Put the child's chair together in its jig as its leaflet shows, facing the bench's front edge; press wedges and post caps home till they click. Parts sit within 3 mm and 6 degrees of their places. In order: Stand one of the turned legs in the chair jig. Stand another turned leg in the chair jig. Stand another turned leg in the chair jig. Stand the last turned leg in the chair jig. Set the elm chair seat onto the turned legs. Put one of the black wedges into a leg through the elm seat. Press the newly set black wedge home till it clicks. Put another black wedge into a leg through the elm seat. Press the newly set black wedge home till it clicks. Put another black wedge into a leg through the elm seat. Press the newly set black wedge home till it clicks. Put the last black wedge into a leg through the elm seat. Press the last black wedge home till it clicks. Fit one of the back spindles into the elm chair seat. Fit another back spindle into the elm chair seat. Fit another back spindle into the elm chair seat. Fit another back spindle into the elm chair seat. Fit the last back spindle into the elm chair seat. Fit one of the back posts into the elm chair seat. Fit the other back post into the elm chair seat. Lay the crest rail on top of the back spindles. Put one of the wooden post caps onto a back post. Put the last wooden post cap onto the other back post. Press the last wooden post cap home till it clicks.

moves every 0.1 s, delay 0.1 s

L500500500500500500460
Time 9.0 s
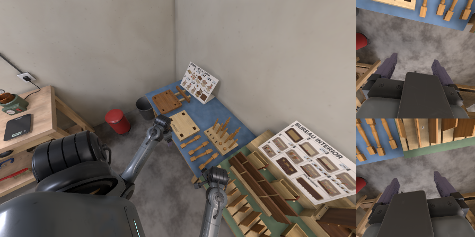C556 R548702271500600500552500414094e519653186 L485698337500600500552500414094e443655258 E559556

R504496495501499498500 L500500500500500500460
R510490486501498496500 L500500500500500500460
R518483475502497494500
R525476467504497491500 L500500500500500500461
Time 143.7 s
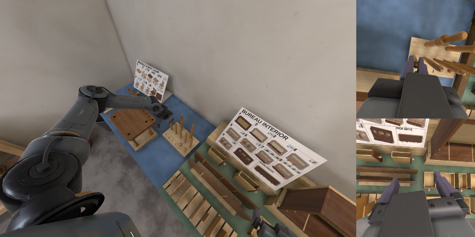C557 R595656231545580540581483444094e515654152 L492707377527593526570500428014e420596333 E546557

L499471499
L494457496
L489448493
L486443491
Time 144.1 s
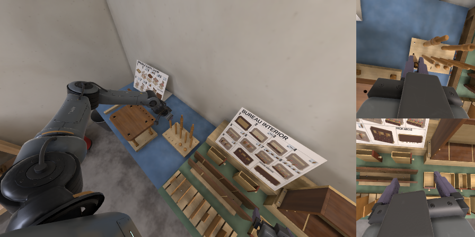C557 R595656231545580540581483444094e515654152 L490692376527593527570500429014e414591333 E546557

L485441490
L484440489
L482442491
L473448500
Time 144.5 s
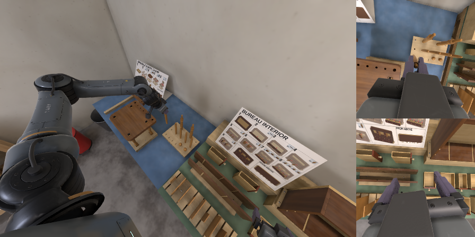C557 R595656231545580540581483444094e514654152 L484666371527592527570500428014e400580329 E546557

L464457510
L455473522
L450487531
L449494535
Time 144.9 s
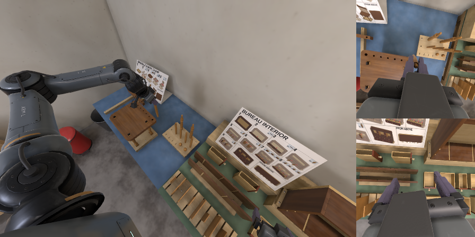C557 R595656231545580540581483444094e514654152 L467651377527593526570500428014e388572321 E546557

L449496536
L449497536
L450497535
L453499533
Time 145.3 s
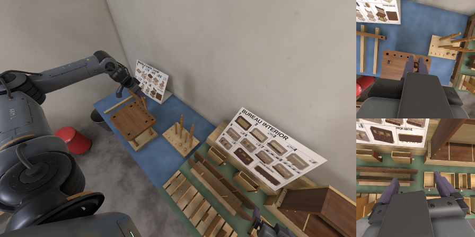C557 R595656231545580540581483444094e515654152 L444649393527593526570500428014e383570317 E546557

L459502529
L471507522
L483510515
L491510509
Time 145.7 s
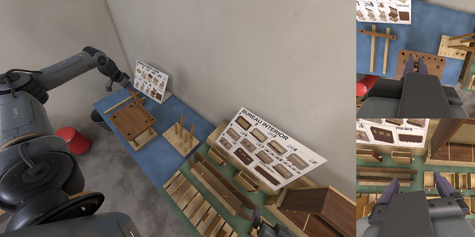C557 R595656231545580540581483444094e515654152 L428651404527593526570500428014e384570318 E546557

L494507506
L497504503
hold
hold
